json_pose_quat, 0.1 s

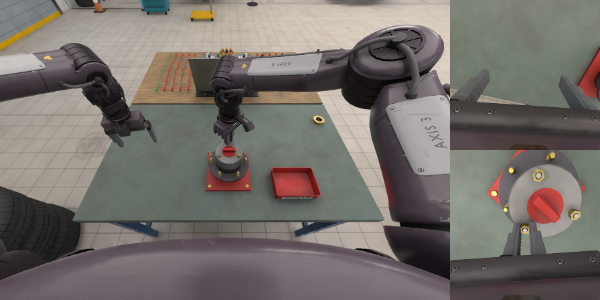R 525 -14 182, 0 -1 -100, -74 67 0, 12. L 494 322 216, 0 0 -100, 18 -98 0, 110. Base. Head 0 55. Camera 129 2 684, 57 0 -82, 0 -100 0
{"right": {"position": [0.525, -0.014, 0.182], "rotation": [0.003, 0.404, -0.915, 0.002], "gripper": 0.012}, "left": {"position": [0.494, 0.322, 0.216], "rotation": [0.001, 0.996, 0.091, 0.000], "gripper": 0.110}, "base": [0.000, 0.000, 0.000], "head": [-0.001, 0.961]}

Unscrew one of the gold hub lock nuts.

{"right": {"rotation": [0.003, 0.617, -0.787, 0.003], "gripper": 0.000}, "head": [0.001, 0.962]}
